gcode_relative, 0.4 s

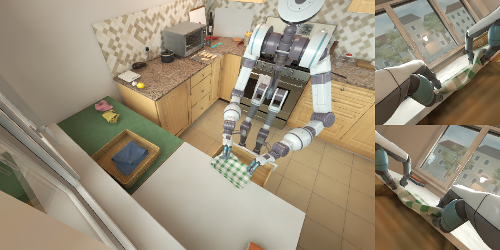R 754 -7 793, 56 20 -80, 75 28 59, 2, tips 23 47 152, 30 69 154, 6 69 154. L 755 187 794, 57 -21 -79, -75 27 -61, 4, tips 23 -45 154, 32 -69 155, 6 -70 154. Base. Camera 1465 237 1859, -54 -45 -71, -62 79 -4

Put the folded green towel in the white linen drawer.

T1 G91 G1 X-7.4 Y0.4 Z-3.2 A-0.5 B1.5 C-0.5 S0.0
T2 G91 G1 X-7.3 Y1.0 Z-2.2 A0.9 B2.0 C0.0 S0.0
